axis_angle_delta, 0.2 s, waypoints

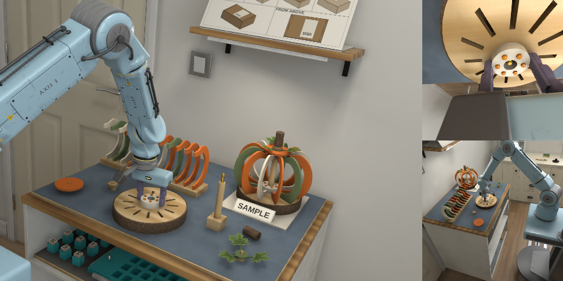R 567 -75 60, 0 0 -100, 15 -99 0, 54. Base. Camera -264 -664 610, 85 41 -34, 47 -87 12

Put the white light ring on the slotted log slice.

position: 0.0 0.1 0.0; rotation: 0.80 -0.61 0.00 0.5; gripper: 6.9
base: 0.0 0.0 0.0
